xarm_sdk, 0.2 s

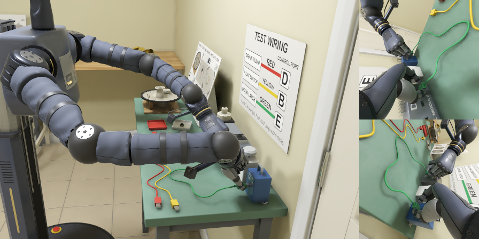R 679 -342 50, 53 8 -85, -15 99 1, 6, tips 16 31 124, 16 59 126, 7 45 63, -10 42 56, -22 42 51. L 655 -172 50, 53 7 -84, -16 99 -1, 5, tips 16 -32 124, 16 -59 126, 7 -45 63, -10 -43 56, -22 -42 51. Camera 484 -1137 566, 2 92 -38, 100 -1 3
right.set_servo_cartesian([678.6, -342.4, 49.7, 179.6, 32.3, -171.6])
right.set_gripper_position(54)
right.move_thumb(15.6, 31.0, 124.2)
right.move_index(15.5, 59.3, 126.0)
right.move_middle(6.6, 44.8, 63.4)
right.move_ring(-10.2, 42.3, 56.4)
right.move_little(-21.8, 42.0, 51.2)
left.set_servo_cartesian([654.8, -171.9, 50.2, -179.1, 32.3, -170.3])
left.set_gripper_position(47)
left.move_thumb(15.6, -31.5, 124.0)
left.move_index(16.1, -58.7, 125.6)
left.move_middle(6.5, -44.9, 63.1)
left.move_ring(-10.1, -42.9, 56.1)
left.move_little(-22.0, -42.1, 51.2)

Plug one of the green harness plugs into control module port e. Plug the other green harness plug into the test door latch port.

right.set_servo_cartesian([683.6, -341.4, 49.4, 179.8, 32.5, -171.2])
right.set_gripper_position(0)
right.move_thumb(16.1, 39.6, 122.1)
right.move_index(17.0, 51.1, 123.2)
right.move_middle(6.6, 44.8, 63.9)
right.move_ring(-10.5, 42.6, 57.1)
right.move_little(-21.4, 41.8, 51.3)
left.set_servo_cartesian([659.7, -170.4, 50.1, -179.5, 32.4, -170.9])
left.set_gripper_position(0)
left.move_thumb(17.5, -49.5, 118.2)
left.move_index(18.8, -41.2, 118.6)
left.move_ring(-10.2, -43.2, 55.9)
left.move_little(-21.6, -42.1, 51.3)
